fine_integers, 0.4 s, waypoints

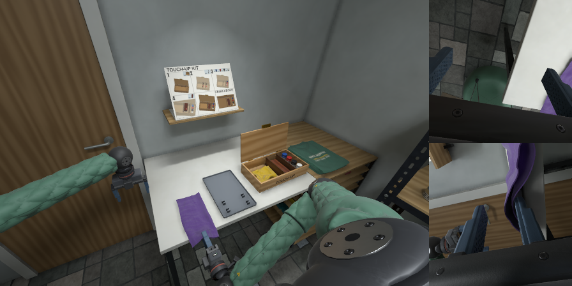R 499 -259 32, 98 -17 0, 0 0 -100, 35. L 787 -64 162, 0 0 -100, -18 -98 0, 110. Base. Head -35 32. Camera 136 -55 782, 69 -48 -54, -57 -82 0
49888,-25922,3199,-11258,13393,-13365,3490,78724,-6449,16200,31288,-2821,27,10996,0,0,0,-6107,5602

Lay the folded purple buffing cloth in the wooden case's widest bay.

50100,-25991,1206,-11264,13400,-13360,1690,78745,-6449,16193,31286,-2809,27,10996,-3,-3,-3,-6085,5604
